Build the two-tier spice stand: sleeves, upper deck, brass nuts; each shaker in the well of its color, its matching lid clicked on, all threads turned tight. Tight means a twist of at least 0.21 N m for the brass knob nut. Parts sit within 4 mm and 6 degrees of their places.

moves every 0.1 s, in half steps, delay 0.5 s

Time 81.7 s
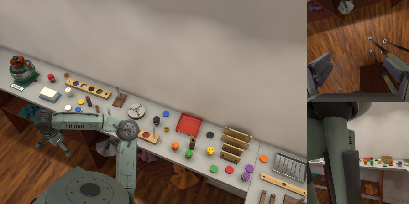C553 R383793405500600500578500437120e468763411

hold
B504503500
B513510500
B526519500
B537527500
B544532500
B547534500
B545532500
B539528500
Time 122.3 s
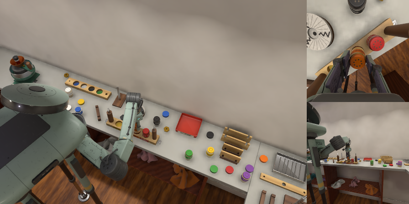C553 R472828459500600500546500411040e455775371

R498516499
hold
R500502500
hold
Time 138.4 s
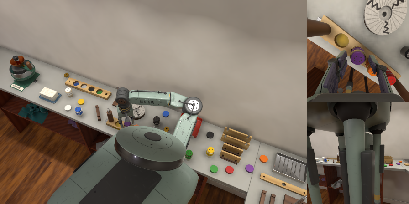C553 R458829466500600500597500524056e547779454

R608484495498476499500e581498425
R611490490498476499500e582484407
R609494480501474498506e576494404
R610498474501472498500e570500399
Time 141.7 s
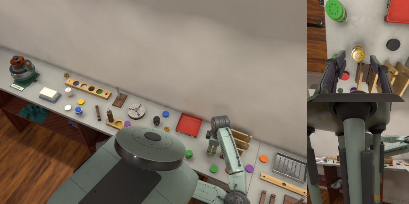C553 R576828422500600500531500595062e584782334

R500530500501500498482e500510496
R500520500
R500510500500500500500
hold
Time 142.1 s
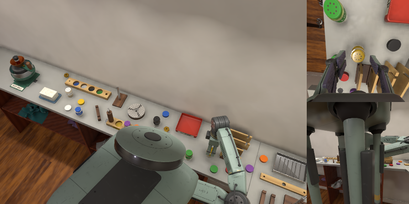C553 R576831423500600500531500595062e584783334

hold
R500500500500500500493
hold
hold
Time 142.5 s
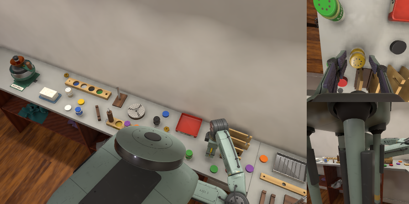C553 R576836423500600500531500595054e585785334

hold
R500500500500500500494
hold
hold
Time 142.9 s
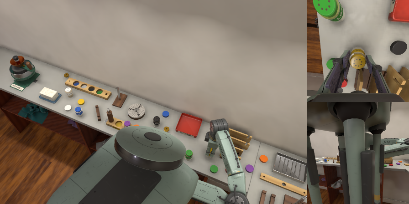C553 R576836423500600500531500595041e585786334

R488474505
R473446513
R448438527e503450538
R423442541e506438555
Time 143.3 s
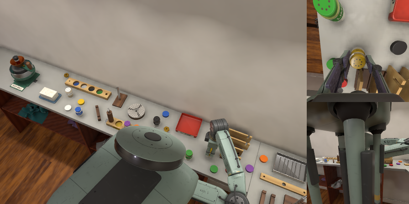C553 R576836423500600500531500595041e585786334

R407454549e509440570
R401464552e520464587
R401474552e524480598
R399480552e522488610
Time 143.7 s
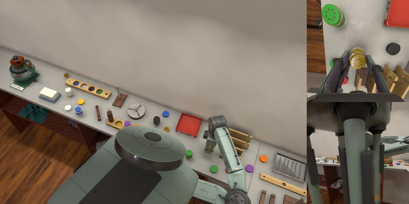C553 R572829425500600500531500595041e585783336

R399484552e518492617
R396484552e513498633
R399486552e502502636
R397486551e488500636
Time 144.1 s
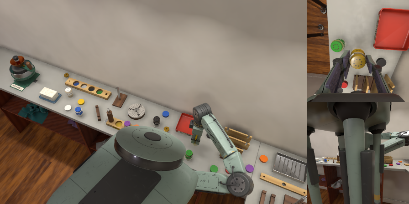C553 R553820435501600500531500595041e587771350

R397486548e477502637
R395486547e462494631
R394488544e452498628
R393488542e442494616
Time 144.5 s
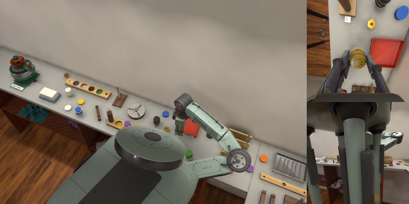C553 R531816446500600499531500595041e591769376

R392488539e433502616
R394486535e426500604
R390486531e417508604
R389488528e412500587
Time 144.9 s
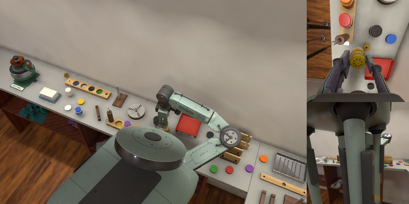C553 R510814456501600499531501595041e585768405

R391492525e410492570
R390496522e405508570
R391508520e403516565
R393524519e405510552
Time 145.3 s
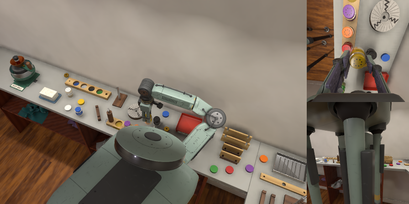C553 R486811464500600499531501595041e571767430

R412546518
R428568513
R457578509
R482570504e493528514
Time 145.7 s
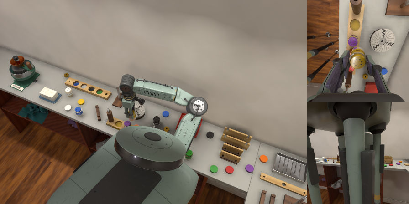C553 R463809469500600499531501595041e551768447

R496544503e504514505
hold
hold
hold
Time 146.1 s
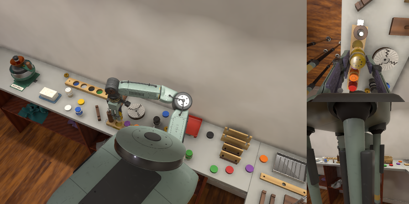C553 R445821472501600499531500595041e534772457

hold
hold
R503500499
hold
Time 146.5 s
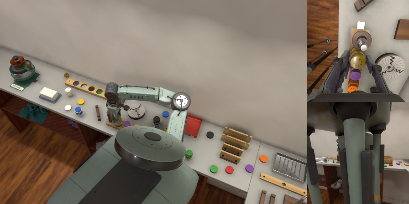C553 R444828472500600500531500595041e533775459

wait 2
R498506499
R499514497
R499522497
R500526500
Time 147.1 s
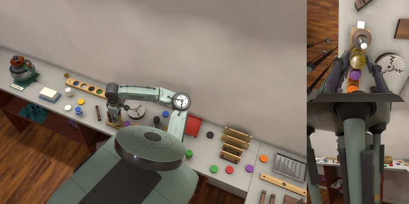C553 R444828472500600500531500595041e533775459

R500522500
R500516500
R500508500
hold
hold
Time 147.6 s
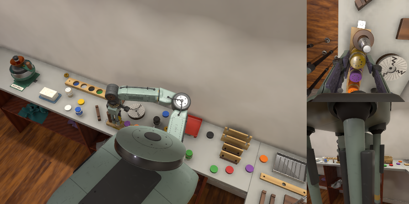C553 R444832472500600500531500595041e533777459

R500502500500500500515
hold
hold
hold
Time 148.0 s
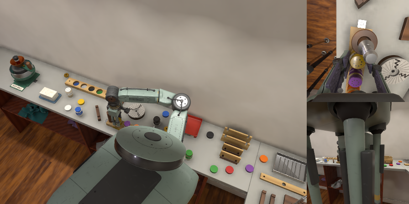C553 R444834472500600500531500595041e533778460

R500500500
hold
R504484500
R514456498e511476488
R535436493
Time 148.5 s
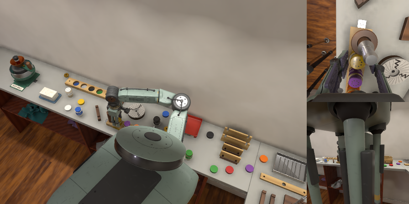C553 R444835472500600500531500595053e533779460

R560432488
R582444484
R597454482e585488454
R605466480e590494447
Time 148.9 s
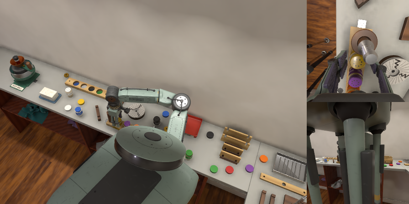C553 R444834472500600500531500595056e533778459

R608478479e589504445
R609486480e589514440
R611490481
R610492478
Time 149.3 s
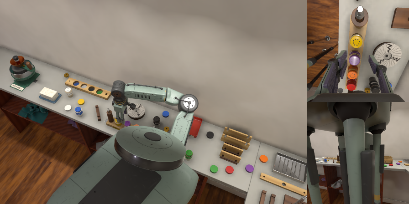C553 R455820470500600500531500595056e544773454

R612496479e580512415
R609500480e573500403
R610500478e566504399
R613502477e559502391
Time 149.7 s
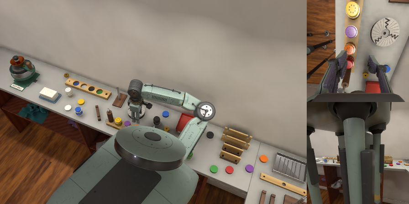C553 R478815466499600500531500595056e563774442

R611502476e551504389
R609502475501500498507e537492380
R609502475e527492381
R609502471e519494384
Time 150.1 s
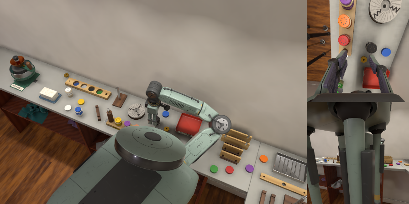C553 R501814461499600500531500595056e580777424

R606502469498500499500e512498394
R609502468e503494394
R607500467e497496402
R606500465e495508410
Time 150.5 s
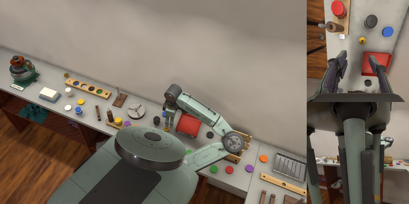C553 R527814456500600501531499595057e593778394

R604500459e487500412
R605500457e486502418
R602498456e480494425
R599500452e476492429
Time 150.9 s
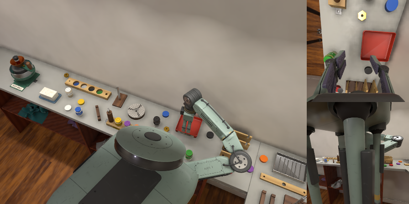C553 R547814450499600500530500595063e594777376

R597500447e479504435
R593498442e477500443
R592498439e472490445
R590500434e475498449
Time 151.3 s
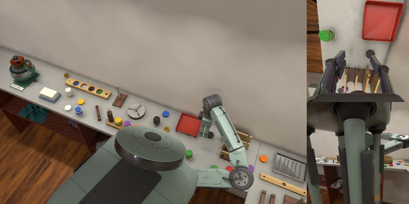C553 R572814440499600500530500595063e591778354

R589502431e483516455
R585508431e478504459
R585516431e475492462
R580526436e483506468
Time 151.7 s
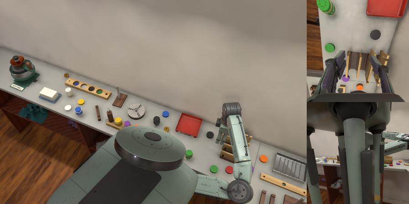C553 R590814430499600500530500595063e587778344

R576542440e492524476
R564562450e498536479
R549580462e501544480
R527586478e502546483
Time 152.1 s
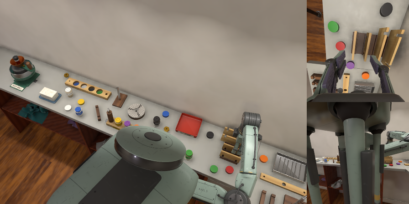C553 R610815416499600500531500595063e583779333

R511580492e502540488
R502560501
R499528502
hold
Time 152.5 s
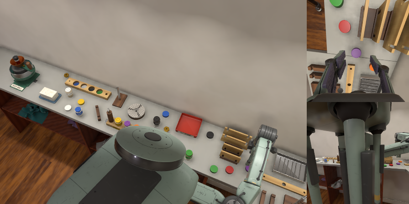C553 R627826402499600500531500595063e580786327

hold
hold
R497508505
R494516508
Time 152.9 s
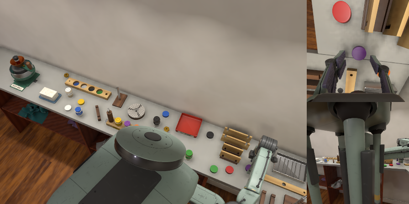C553 R629840400500600500531500595063e581791325

R495524506
R499524502500500500482
R500518500
R500510500
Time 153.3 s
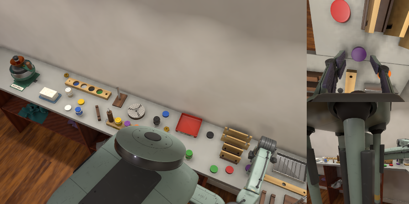C553 R629840400500600500531500595063e581792325

hold
hold
R500500500500500500493
hold
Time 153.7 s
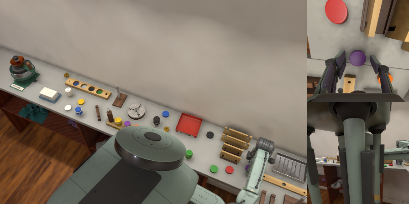C553 R628845401500600500531500595061e581794325

hold
hold
R500500500500500500494
hold
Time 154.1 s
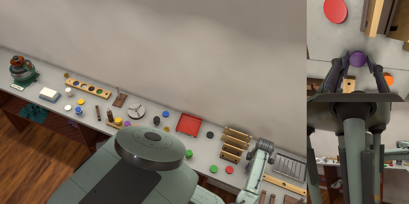C553 R628846401500600500531500595044e581795325

hold
R500468500e498478504
R500434500e495462504
R500408500e495452509
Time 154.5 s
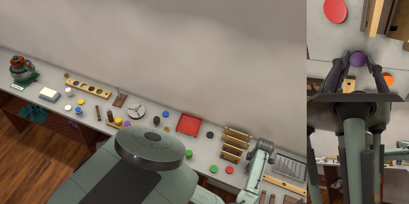C553 R628846401500600500531500595042e581795325

R497400501e497452514
R487414507e497458514
R475440514e497470510
R449462530e496474507
